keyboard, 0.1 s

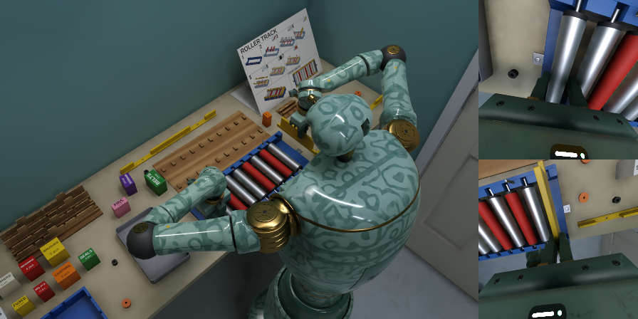R 243 1131 1008, 0 100 1, 73 -1 68, 7. L -67 1240 724, 0 100 -1, 73 0 68, 36. Base. Camera 2134, 1 79 62, 100 -1 0

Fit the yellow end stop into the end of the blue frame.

R> f8 x7 L> r14
